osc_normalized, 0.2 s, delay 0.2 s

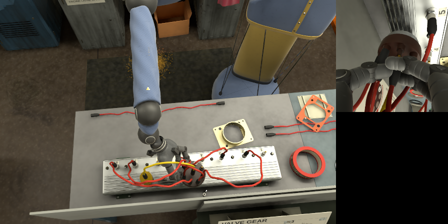R 993 -244 213, 12 55 -83, -97 -10 -21, 0, tips 0 -10 158, 15 -1 156, -15 19 162. Base. Camera 1238 -183 1350, -38 -17 -91, -34 94 -3

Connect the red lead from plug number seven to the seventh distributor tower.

[0.001, 0.000, -0.032, 0.000, 0.000, 0.000, 1.00, 0.000, 0.000, 0.000, 0.000, 0.000, 0.000, 0.000, 0.000, 0.000, 0.000, 0.000, 0.000]
